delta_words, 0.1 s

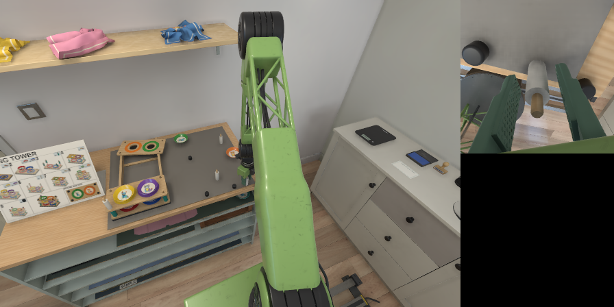R 87 887 705, 0 100 0, 62 0 78, 40. Base. Camera 921, 0 69 72, 100 0 0

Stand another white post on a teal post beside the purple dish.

R right 0 close 30 B500500500
